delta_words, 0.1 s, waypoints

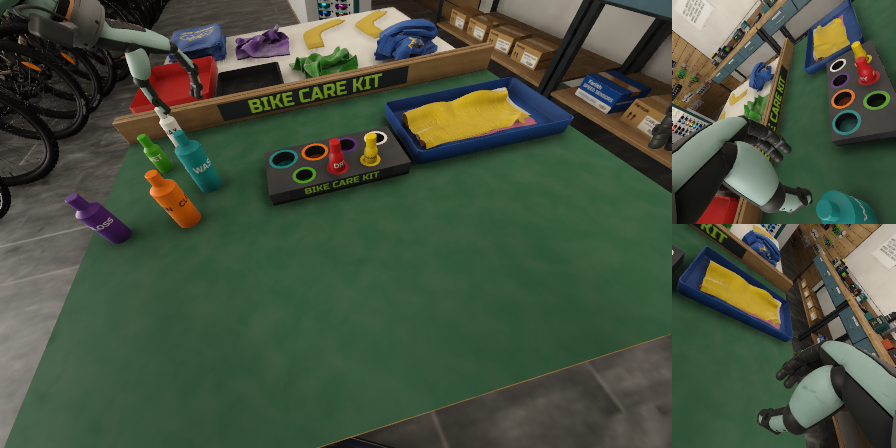R 330 195 217, 0 100 0, 33 0 94, 36, tips 13 15 105, 18 64 106, 3 64 105. L -265 185 409, 1 100 0, -62 0 -79, 43, tips 12 -12 105, 18 -67 105, 3 -67 105. Base. Camera 356, -7 79 61, 100 9 0

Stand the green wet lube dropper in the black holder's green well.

R right 0 cw 1 open 1t500500500i500499500m500498500 L left 61 down 3 away 21 ccw 11 tipleft 1 close 1t500500500i500500500m500501500 B500500500
